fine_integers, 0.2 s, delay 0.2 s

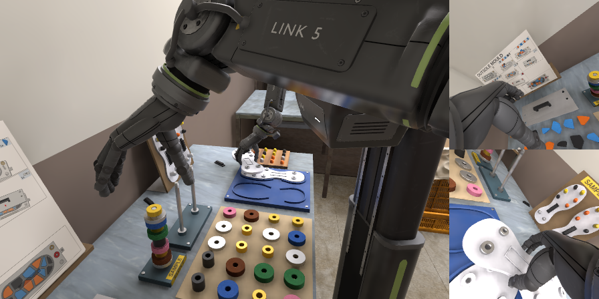R 226 -391 80, 1 -4 -100, 99 17 0, 51, tips 13 8 105, 20 71 105, 5 72 105, -9 36 47, -18 35 43. L 432 299 397, 0 0 -100, -100 0 0, 81, tips 13 10 103, 18 -89 104, 3 -90 105, -11 -90 102, -24 -88 86. Base. Camera 338 612 572, -1 -92 -40, -100 3 -3
22619,-39114,8009,20015,23774,-366,5097,1290,838,10477,2034,7147,10535,480,7243,10516,-892,3578,4657,-1848,3506,4259,43153,29927,39696,-22208,22207,-1,8060,1265,1036,10330,1773,-8905,10425,332,-8954,10525,-1055,-9011,10210,-2363,-8789,8573,0,0,0

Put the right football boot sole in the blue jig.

19172,-32456,8160,13435,27833,-303,3613,1850,5896,8324,1793,4231,9933,425,4528,9697,-911,3600,4631,-1813,3504,4256,43142,29944,39698,-22206,22204,2,8060,1265,1036,10330,1773,-8905,10425,332,-8954,10525,-1055,-9011,10210,-2363,-8789,8573,1,-4,-1
